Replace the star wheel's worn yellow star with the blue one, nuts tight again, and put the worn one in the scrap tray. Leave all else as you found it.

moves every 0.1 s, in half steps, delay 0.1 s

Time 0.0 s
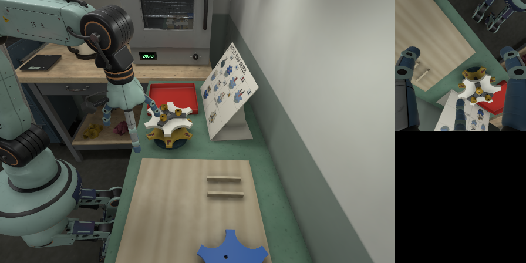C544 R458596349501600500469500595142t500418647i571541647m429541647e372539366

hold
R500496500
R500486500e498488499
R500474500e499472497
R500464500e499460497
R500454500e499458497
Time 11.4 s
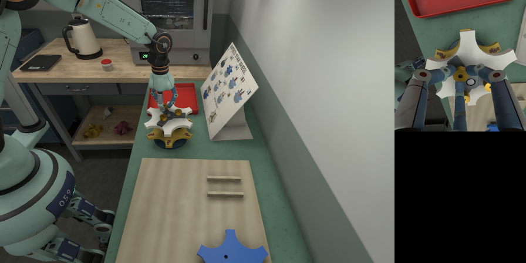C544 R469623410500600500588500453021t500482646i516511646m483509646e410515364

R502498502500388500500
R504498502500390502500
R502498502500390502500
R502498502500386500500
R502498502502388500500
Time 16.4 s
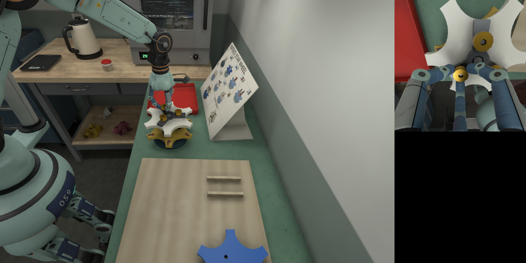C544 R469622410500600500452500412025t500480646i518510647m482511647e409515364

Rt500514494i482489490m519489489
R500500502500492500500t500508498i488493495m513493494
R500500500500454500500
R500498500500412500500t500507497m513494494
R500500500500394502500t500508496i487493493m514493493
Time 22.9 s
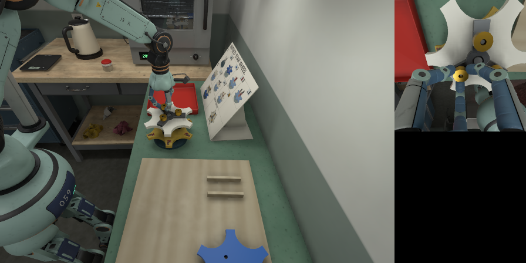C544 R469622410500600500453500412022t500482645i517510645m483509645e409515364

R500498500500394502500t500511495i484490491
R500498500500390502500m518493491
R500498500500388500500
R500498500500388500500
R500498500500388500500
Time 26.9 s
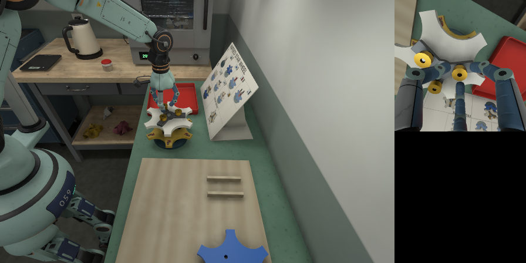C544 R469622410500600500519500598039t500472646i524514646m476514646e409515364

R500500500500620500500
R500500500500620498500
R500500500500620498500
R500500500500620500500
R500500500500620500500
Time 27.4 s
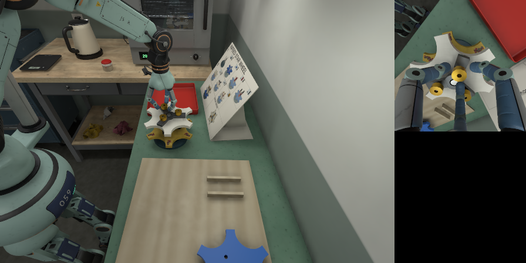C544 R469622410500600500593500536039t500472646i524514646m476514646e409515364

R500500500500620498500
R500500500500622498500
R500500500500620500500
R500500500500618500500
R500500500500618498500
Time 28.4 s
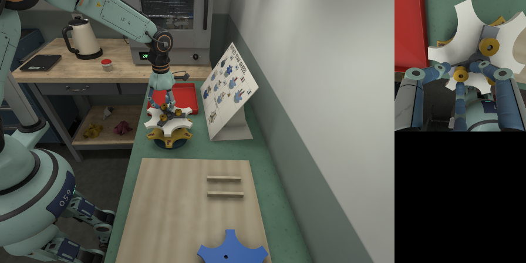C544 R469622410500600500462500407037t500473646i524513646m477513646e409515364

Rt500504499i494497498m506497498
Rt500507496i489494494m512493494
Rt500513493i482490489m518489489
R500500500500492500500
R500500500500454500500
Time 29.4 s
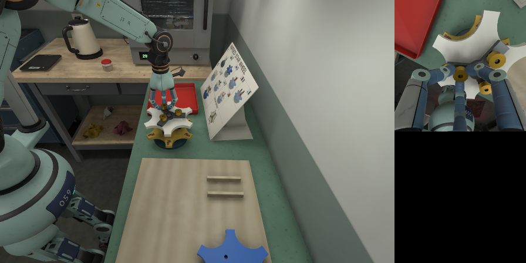C544 R469622410500600500524500403022t500482645i516510645m482509646e409515364

R500498500500386502500
R502498500500388502500
R502498500500388500500
R502498500502388500500
R502498500500388502500
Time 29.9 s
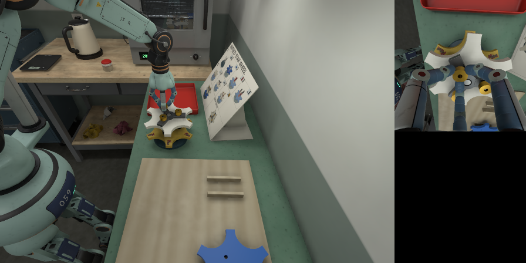C544 R469622410500600500596500472021t500481646i516509645m482509646e409515364

R502498500500388502500
R502498500500390500500
R502498500502388500500
R502498502500388500500
R502498502500388500500
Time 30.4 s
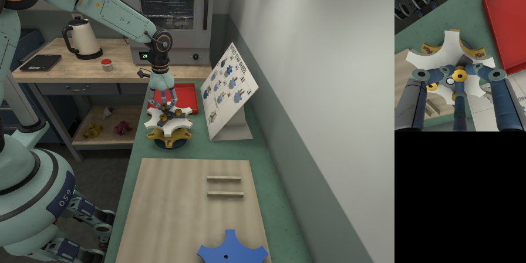C544 R469622410500600500573500568021t500481646i516508645m483509645e409515364

R502498502500388502500
R502498500500388502500
R502498502500390500500
R502498502502390500500
R502498502502388500500t500514493i484493492m516492491
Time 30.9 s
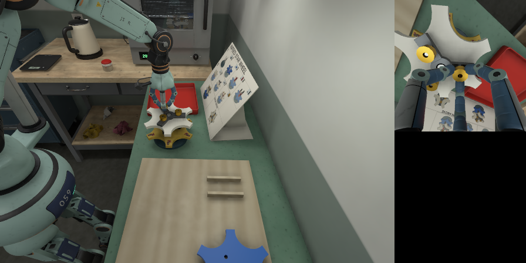C544 R469622410500600500478500598021t500481646i517508645m484509645e409515364

R502498502500386500500
R500498502500388500500
R500498502500390502500t500510496i488493494m512493494
R500498502500392502500t500503499i496498498m504497498
R500498502500402500500t500499500i501500500m499500500
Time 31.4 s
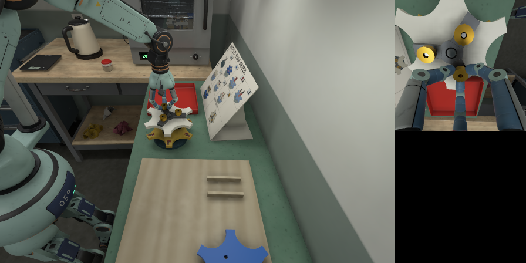C544 R469622410500600500405500530022t500481645i517509646m484509645e409515364

R500498502500440500500t500497500i502501500m497502500
R500498500500480500500t500495500i504502500m496503500
Rt500493501i505503500m495504501
Ri505503500m495503501
R500502500500508500500i503502501
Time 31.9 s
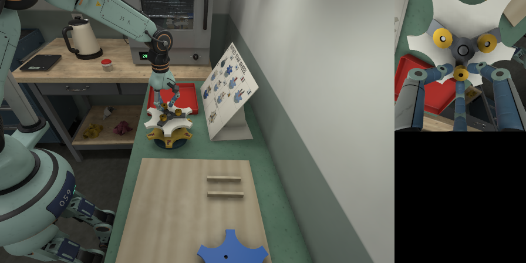C544 R469621410500600500401500484032t500476646i522512646m479512646e409515364

R500502500500550500500i501501500
R500500500500594500500
R500500500500616498500
R500500500500620498500
R500500500500618500500
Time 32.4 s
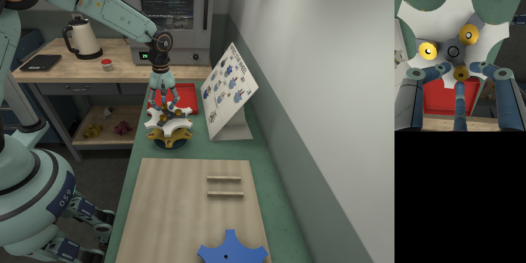C544 R469622410500600500409500541039t500473647i524514646m476513646e409515364

R500502500500622500500
R500502500500622500500
R500500500500618500500
R500500500500618500500
R500502500500620498500
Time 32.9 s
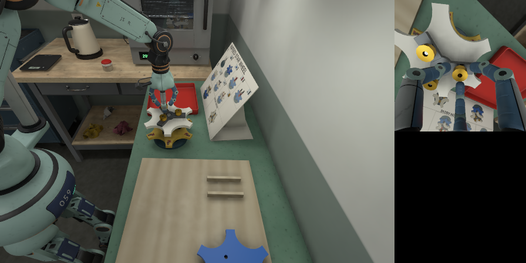C544 R469622410500600500497500600039t500473647i524514646m476514646e409515364

R500502500498620498500
R500500500500620500500
R500500500500620500500
R500500500500618500500
R500500500500618498500
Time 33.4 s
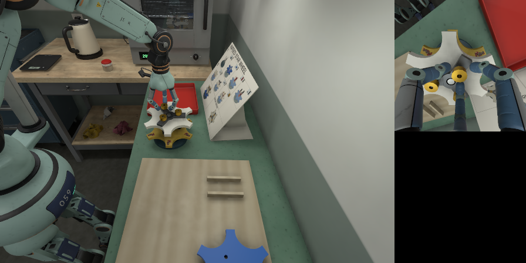C544 R469622410500600500589500546039t500473647i524514646m476514646e409515364

R500500500500618498500
R500500500500620500500
R500502500500620500500
R500502500500620498500
R500500500500618498500
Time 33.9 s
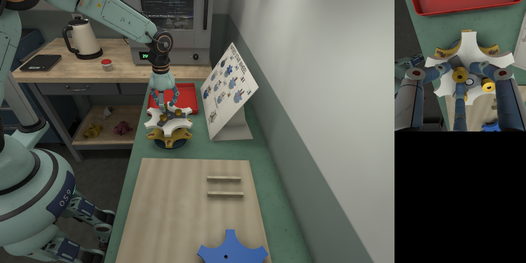C544 R469622410500600500580500440039t500473647i524514646m476514646e410515364

R500500500500618500500
R500500500500618500500
R500502500500620498500
R500500500498612498500t500506500i495498500m505497500
R500500500500568500500t500511500i490495500m510494500
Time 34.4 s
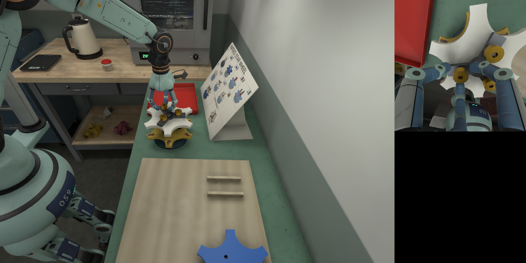C544 R469623410500600500481500402039t500473647i524514646m476514646e409515364

R500500500500524500500t500510500i490495500m509495500
Rt500504498i495497498m506497498
R500500500500500500500t500507495i490494494m512494493
Rt500510494i487493492m514492491
R500500500500492500500t500509496m513493493
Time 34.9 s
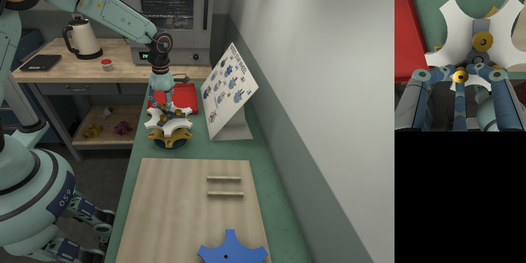C544 R469623410500600500452500412023t500481646i517510646m483510647e409515364

R500498500500450500500i488494494
R500498500500406500500
R500496500500384500500t500509496i488493494m514494493
R500496500500382502500t500511495i486492492m516493491
R502498500500382502500t500512494i484491491m518492490
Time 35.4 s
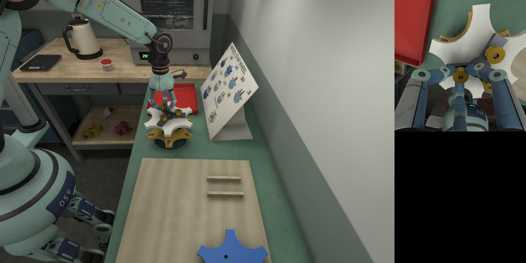C544 R469623410500600500507500400022t500482645i517510645m483509646e409515364

R502496500502380500500t500513494i483490490m519491489
R502496500502382500500
R502496500500384500500i484491491
R502496500500382500500
R502496500500380502500
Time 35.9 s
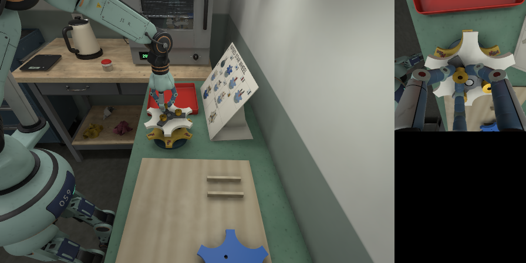C544 R469623410500600500592500461021t500482645i516509645m482508646e409515364

R502496502500380502500
R502496502500380500500
R502496502502382500500
R502494502502382500500
R502494502500382500500m520493490
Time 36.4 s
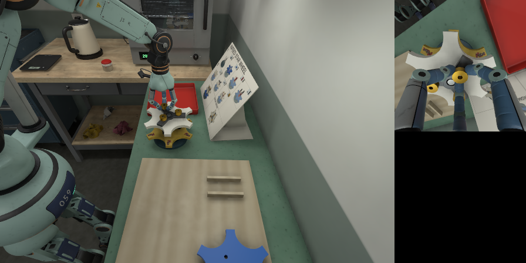C544 R469623410500600500575500566021t500482646i516509645m482508646e409515364

R502494502500380500500
R502494502500382500500
R502494502500382500500
R502494502500380500500
R500494502500380502500
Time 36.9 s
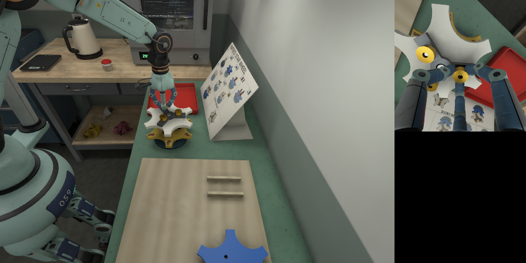C544 R469622410500600500476500597021t500482646i517508645m484509646e409515364

R500494502500382502500
R500498502500390500500i481492490m517491490
R500500500502430500500
hold
R500500500500496500500t500510495i484494492m515492492
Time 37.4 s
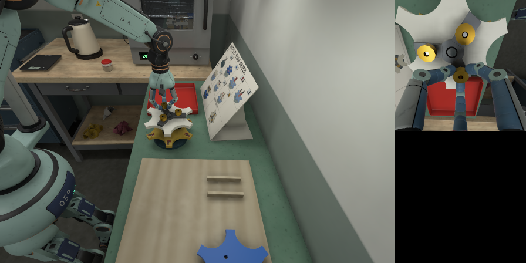C544 R469622410500600500406500535021t500482645i517508646m484509646e409515364

Rt500508496i487496494m512494494
R500496500
R498476496
R498458484
R496464445500502500500
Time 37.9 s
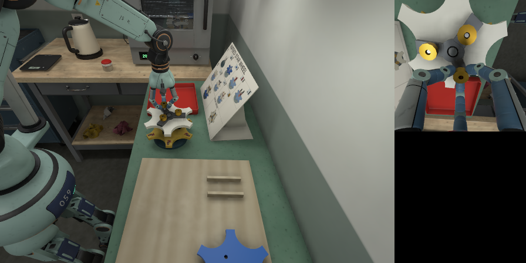C544 R469620409500600500406500533021t500482645i517510646m483510646e408514363

R494480407i486494493m514493493
R493490384500502500500t500510496i484493492m516492492
R491496378t500512495i482492490m517490490
R491500378498502502500t500512494i481492489m518490489
R492500376498502502500
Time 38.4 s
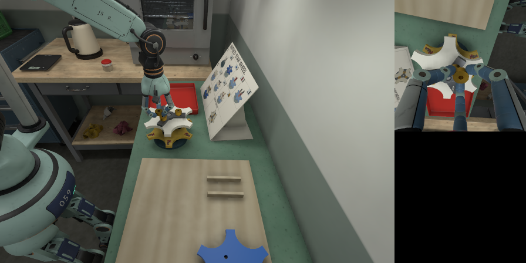C544 R467614386500600501406500535021t500483645i517510646m483509646e401507350

R492500376498502500500i482492490
R492500376498502500500
R492508376498502500500
R493522381498502500500
R494542395
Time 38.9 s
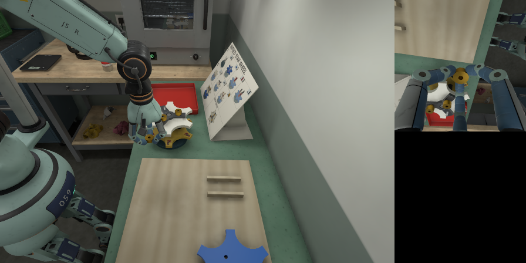C544 R465615352500600501407500537021t500483645i516510645m483509646e394502339

R494562411
R497580433498502500500
R499590458
R498598478i482491490m519491489
R501596490
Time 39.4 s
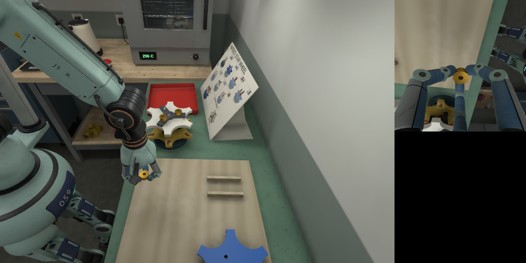C544 R463632331500600501408500538021t500483645i516510645m483509646e403506333

R500580498500500500500
R500560500t500509496i486493493m515493493
R500542500t500503499i495498498m505498498
R500526500t500499500i501501500m499500500
R500512500t500497500i502502500m497501500
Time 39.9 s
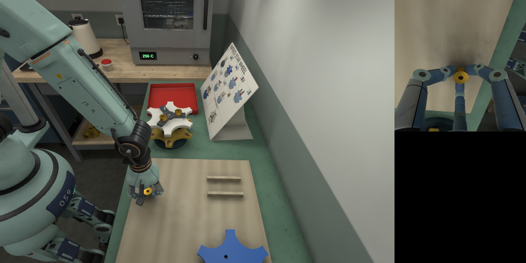C544 R463652330500600500408500538022t500482645i517510645m482509646e417515332

Rt500495500i504502500m496502500
Rt500491500i507504500m493504500
Rt500492501i506503501m493505501
Rt500494501m493506501
R500496500500506500500t500496501m494505501
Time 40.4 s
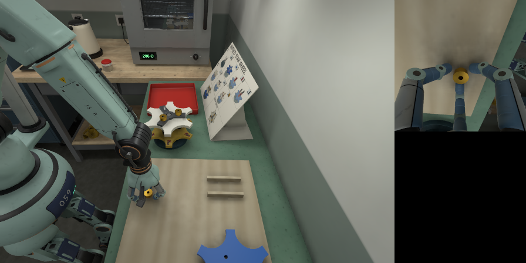C544 R463653330500600500408500538037t500474646i523514646m477512646e418516332

R500478500500534500500t500496501
R500454500500566500500t500499500m500500501
R500434500498592500500t500501500m503498500
R500426502498608500500
R501424506500618500500
